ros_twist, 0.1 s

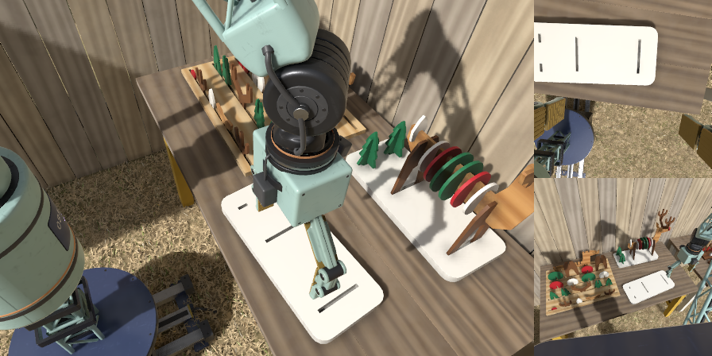R 535 -417 294, 0 0 -100, 0 -100 0, 176. Base. Camera 336 -698 875, 31 57 -76, 89 -46 1

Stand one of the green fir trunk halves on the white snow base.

twist: {linear: {x: 0.000, y: 0.000, z: -0.091}, angular: {x: 0.00, y: 0.00, z: 0.00}}
gripper: {position: 0.176}
cmd_vel: {linear: {x: 0.000, y: 0.000}, angular: {z: 0.00}}
